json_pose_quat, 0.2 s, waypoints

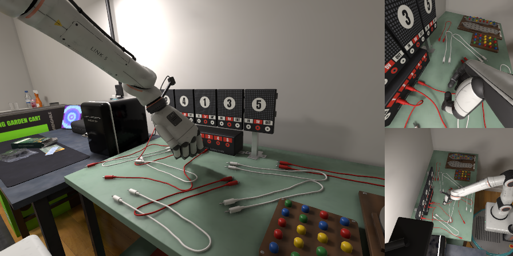R 608 10 832, 41 28 -87, 0 -95 -30, 3, tips 24 49 154, 25 86 157, 9 61 105, -14 57 94, -31 56 84. Base. Camera 125 -385 1097, 77 58 -28, 59 -81 -6
{"arm": {"position": [0.608, 0.010, 0.832], "rotation": [0.150, -0.967, 0.034, -0.205], "gripper": 0.003, "thumb": [0.024, 0.049, 0.154], "index": [0.025, 0.086, 0.157], "middle": [0.009, 0.061, 0.105], "ring": [-0.014, 0.057, 0.094], "little": [-0.031, 0.056, 0.084]}, "base": [0.000, 0.000, 0.000]}

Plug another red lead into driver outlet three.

{"arm": {"position": [0.616, 0.010, 0.822], "rotation": [0.106, -0.972, 0.015, -0.212], "middle": [0.009, 0.062, 0.105], "little": [-0.030, 0.055, 0.084]}, "base": [0.000, 0.000, 0.001]}
